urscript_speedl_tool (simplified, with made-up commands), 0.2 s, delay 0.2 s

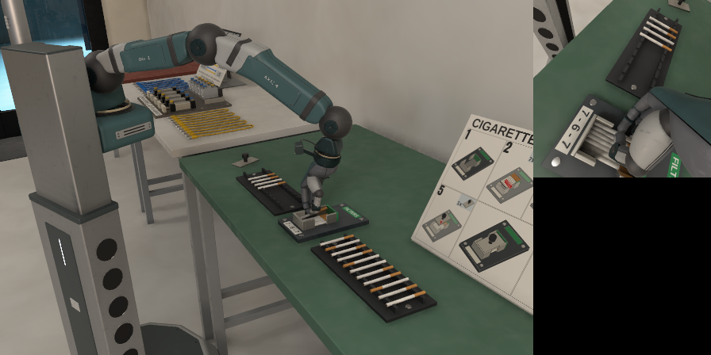R 75 571 1114, -7 86 -51, -28 47 84, 0, tips 18 37 107, 19 53 109, 7 44 69. Base. Camera 590, -2 38 92, 100 6 0

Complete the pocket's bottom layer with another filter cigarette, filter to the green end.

speedl(in_tool([0.000, 0.000, 0.000, 0.00, 0.00, 0.00]), a=5)
rq_move(244)
set_thumb([0.000, 0.010, -0.001])
set_index([-0.001, 0.013, -0.007])
set_middle([0.000, 0.000, 0.008])
set_base([0.000, 0.000, 0.00])
